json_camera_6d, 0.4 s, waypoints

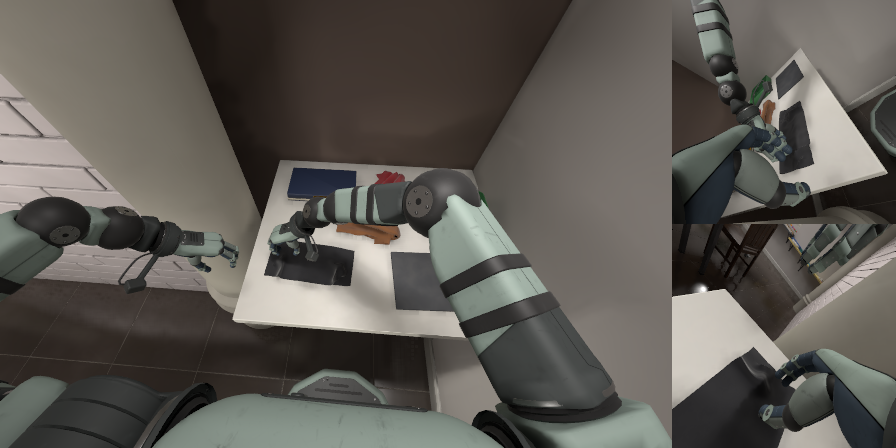R -138 76 713, -1 58 81, -99 -12 7, 36, tips 12 15 105, 20 63 105, 5 63 105, -9 34 56. L -260 91 571, 0 58 82, -94 27 -19, 40, tips 13 -13 105, 20 -65 106, 5 -65 105, -8 -34 56. Base. Head 5 54. Camera 671, 0 -58 -81
{"right": {"position": [-0.138, 0.076, 0.713], "rotation": [-0.136, 0.804, -0.579, -0.991, -0.116, 0.073], "gripper": 0.036, "thumb": [0.012, 0.015, 0.105], "index": [0.020, 0.063, 0.105], "middle": [0.005, 0.063, 0.105], "ring": [-0.009, 0.034, 0.056]}, "left": {"position": [-0.260, 0.091, 0.571], "rotation": [0.331, 0.771, -0.544, -0.944, 0.272, -0.188], "gripper": 0.040, "thumb": [0.013, -0.013, 0.105], "index": [0.020, -0.065, 0.106], "middle": [0.005, -0.065, 0.105], "ring": [-0.008, -0.034, 0.056]}, "base": [0.000, 0.000, 0.000], "head": [0.080, 0.949]}

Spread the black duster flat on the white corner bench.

{"right": {"position": [-0.154, 0.080, 0.722], "rotation": [-0.127, 0.805, -0.580, -0.992, -0.108, 0.068], "gripper": 0.035, "thumb": [0.012, 0.015, 0.105], "index": [0.020, 0.063, 0.105], "middle": [0.005, 0.064, 0.105], "ring": [-0.009, 0.034, 0.056]}, "left": {"position": [-0.260, 0.091, 0.571], "rotation": [0.331, 0.771, -0.544, -0.944, 0.272, -0.188], "gripper": 0.040, "thumb": [0.013, -0.013, 0.105], "index": [0.020, -0.066, 0.106], "middle": [0.005, -0.065, 0.105], "ring": [-0.008, -0.034, 0.055]}, "base": [0.000, 0.000, 0.000], "head": [0.080, 0.949]}
